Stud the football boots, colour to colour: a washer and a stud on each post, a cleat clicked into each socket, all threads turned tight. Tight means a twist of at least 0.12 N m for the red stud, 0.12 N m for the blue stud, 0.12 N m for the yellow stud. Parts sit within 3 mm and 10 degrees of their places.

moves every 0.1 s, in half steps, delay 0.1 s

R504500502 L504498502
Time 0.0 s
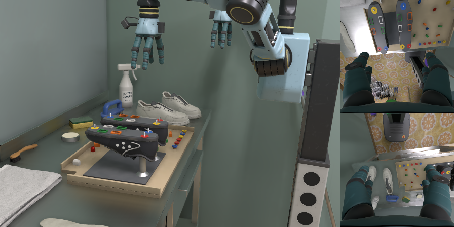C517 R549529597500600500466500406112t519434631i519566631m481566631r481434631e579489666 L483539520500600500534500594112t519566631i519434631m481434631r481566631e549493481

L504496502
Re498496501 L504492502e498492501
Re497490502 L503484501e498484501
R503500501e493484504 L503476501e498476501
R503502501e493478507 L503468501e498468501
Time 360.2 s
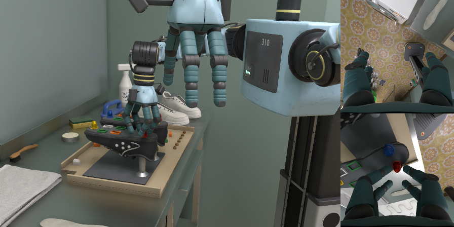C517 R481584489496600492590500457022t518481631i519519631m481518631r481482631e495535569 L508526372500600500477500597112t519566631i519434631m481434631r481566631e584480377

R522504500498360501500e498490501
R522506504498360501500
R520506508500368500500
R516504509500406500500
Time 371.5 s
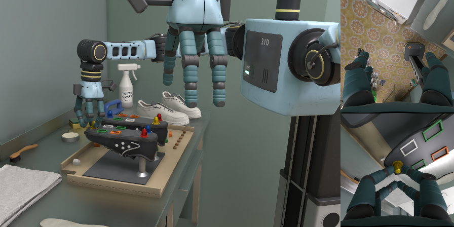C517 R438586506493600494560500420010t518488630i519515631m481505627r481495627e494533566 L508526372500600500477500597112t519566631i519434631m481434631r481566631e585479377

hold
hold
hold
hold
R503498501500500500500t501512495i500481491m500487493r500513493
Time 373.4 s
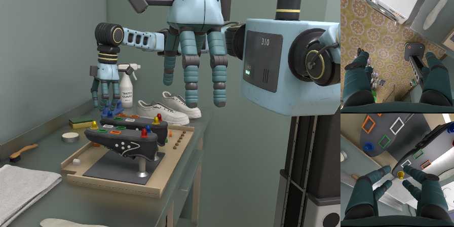C517 R452572520491599495556500417024t519480631i519520631m481520631r481480631e502530584 L508526373500600500477500597112t519566631i519434631m481434631r481566631e584479377

R595480597
R596490599
R596498599
R597514596500498500500
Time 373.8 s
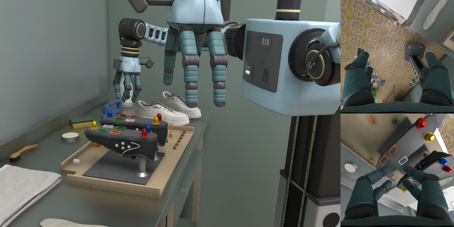C517 R468570536491599495556500417024t519480631i519520631m481520631r481480631e517527600 L508526373500600500477500597112t519566631i519434631m481434631r481566631e584479377

R593528591498494501500
R586548580493486507500
R575564565489476512500e636458548
R560580546485470517500e623466532
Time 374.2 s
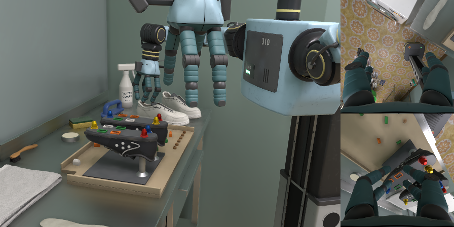C517 R482577550488599491561500421024t519480631i519520631m481520631r481480631e540520612 L508526373500600500477500597112t519566631i519434631m481434631r481566631e584479377

R545588530482468520500e599470517
R530592516480468521500e569478509
R521594505477466520500
R511596495477466520500
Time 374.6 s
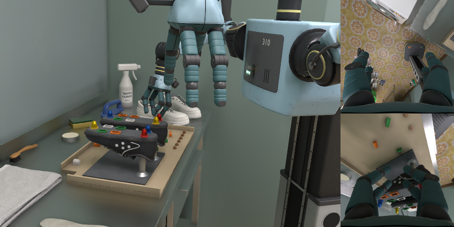C517 R488592553480595477575500434024t519480631i519520631m481520631r481480631e553516614 L508526373500600500477500597112t519566631i519434631m481434631r481566631e584479377

R503596491478468517500
R499588488480472516500
R497578488482478512500
R497564488487482509500
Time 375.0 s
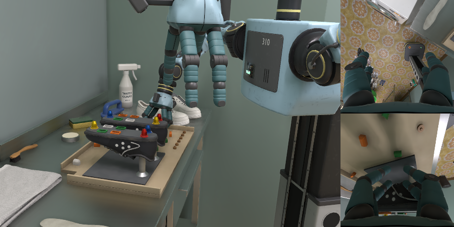C517 R487607551476589461585500448024t519480631i519520631m481520631r481480631e550518614 L508526373500600500477500597112t519566631i519434631m481434631r481566631e584479377

R497550488490486507500
R497532492
hold
R502504499
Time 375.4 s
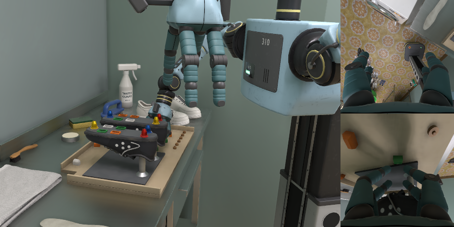C517 R487614549476587456588500453024t519480631i519520631m481520631r481480631e546520613 L508526373500600500477500597112t519566631i519434631m481434631r481566631e584479377

hold
hold
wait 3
R501498497
hold
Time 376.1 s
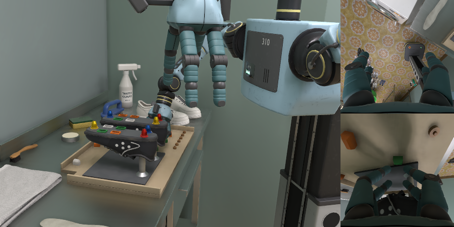C517 R487614549476587456588500453024t519480631i519520631m481520631r481480631e546520613 L508526373500600500477500597112t519566631i519434631m481434631r481566631e584479377

hold
hold
hold
R504506499498498501500t500498500i500502500m500502500r500498500
R506514501
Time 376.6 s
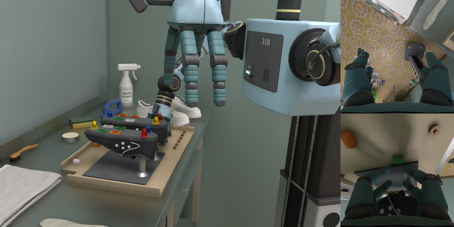C517 R486614549476587456588500453024t519480631i519520631m481520631r481480631e546521613 L508526373500600500477500597112t519566631i519434631m481434631r481566631e584479377

R506522501
R503522501
R501518502
R501514502
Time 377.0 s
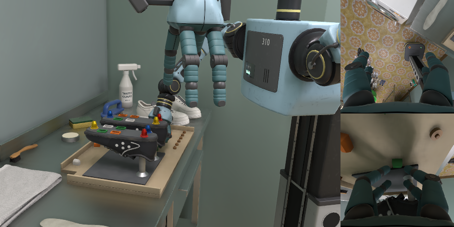C517 R487617549477586455589500454027t519478631i519522631m481522631r481478631e544522613 L508526373500600500477500597112t519566631i519434631m481434631r481566631e584479377

hold
hold
hold
hold
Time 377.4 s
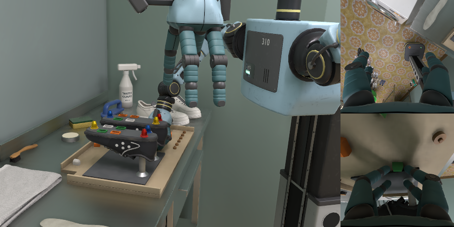C517 R487619549476586455589500454028t519478631i519522631m481522631r481478631e544522613 L508526373500600500477500597112t519566631i519434631m481434631r481566631e584479377

Rt500505500i500495500m500496500r500505500
R503498501502498499500
Rt500505500i500495500m500496500r500505500
R502498499500500500500t500502499i500496499m500496499r500504499
Rt500511496i500483493m500484494r500516493
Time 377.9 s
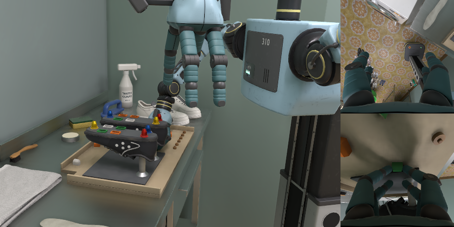C517 R487619549477587456589500454019t519483631i519518631m481518631r481484631e544522613 L508526373500600500477500597112t519566631i519434631m481434631r481566631e584479377

Rt500515494i500477489m500478490r500522490
R503500501t500513494i500479490m500483492r500517492
R503498501t500513495i500480491m500491496r500509496
R503490501t500511496i500482493m500494498r500506498
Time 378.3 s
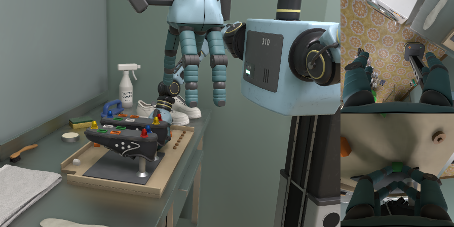C517 R487619549477586455589500454015t519485630i519516630m481506626r481495626e544522613 L508526373500600500477500597112t519566631i519434631m481434631r481566631e584479377

R503480501t500510497i500484494m500495499r500504499
R505462504t500509497i500485495m500496499r500503499
R507444507t500508497i500486495m500498499r500502499
R509418513t500507498i500488496m500499500r500501500
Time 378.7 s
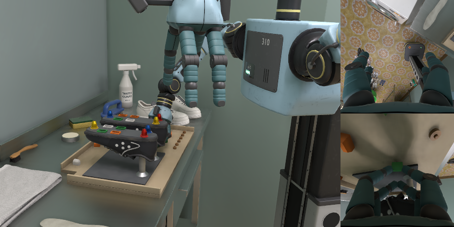C517 R487614549477586456589500454016t519484630i519517631m481507628r481494627e547520613 L508526373500600500477500597112t519566631i519434631m481434631r481566631e584479377

R512398514e569464506
R511382512
R509374506t500506498i500489496m500500499r500500499
R503372493t500505498i500491497m500501500r500499500
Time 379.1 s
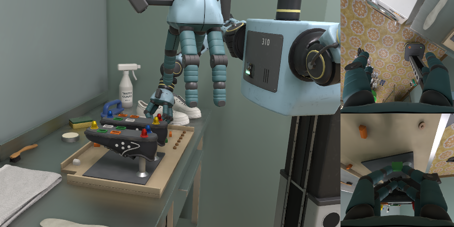C517 R489595551476587456589501454016t519484630i519517631m481508628r481493628e559514614 L508526373500600500477500597112t519566631i519434631m481434631r481566631e584479377

R493376478t500504499i500492498m500503501r500497501
R477390455
R463408431499498498500t500506498i500490497m500499500r500501500
R449438411499494498500m500499500r500501500
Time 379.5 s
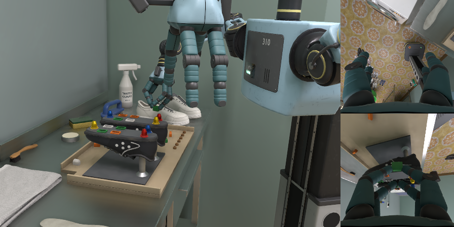C517 R486576545477587456589500454017t519483631i519516631m481510629r481491628e559513614 L508526373500600500477500597112t519566631i519434631m481434631r481566631e584479377

R442464397500488500500
R437490390498482501500t500506499i500491497m500501500
R438508387498480501500t500505499i500492498r500499501
R441522388498478501500i500493498m500502501r500498501
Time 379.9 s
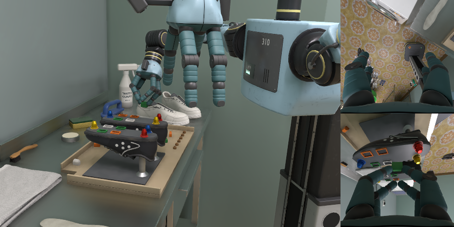C517 R475573528482587454593500462017t519484631i519517631m481509628r481492628e536522611 L508526373500600500477500597112t519566631i519434631m481434631r481566631e584479377

R443528391498478501500t500504499i500494498m500503501r500497501
R450530401498480501500t500503499i500495498m500504501r500496501
R457528415499482503500t500502499i500496498m500504501r500496501e417536438
R468524435499486503500i500496499e438522448
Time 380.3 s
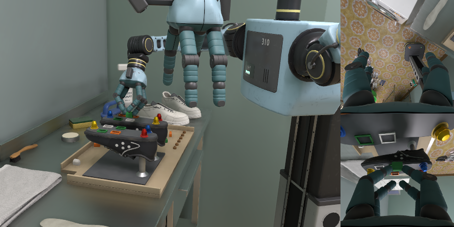C517 R466578511488587452596499474017t519483631i519517631m481513629r481489630e517531600 L508526373500600500477500597112t519566631i519434631m481434631r481566631e584479377

R476518454
R488510475t500505498i500491497m500497499r500503499
R495504489t500508497i500487495m500492497r500507497
Ri500487495r500508497
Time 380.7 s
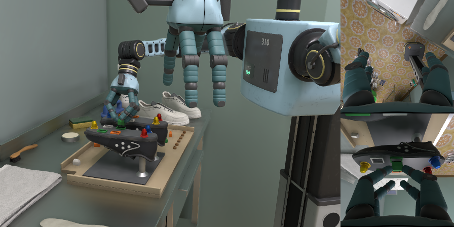C517 R462580505489587451597500477016t519484630i519517631m481511629r481490629e512532595 L508526372500600500477500597112t519566631i519434631m481434631r481566631e584479377

R503500501500498500500
Rt500507498i500488496r500502499
Rt500506498i500489496m500499500r500500501
Rt500506499i500490497m500501501
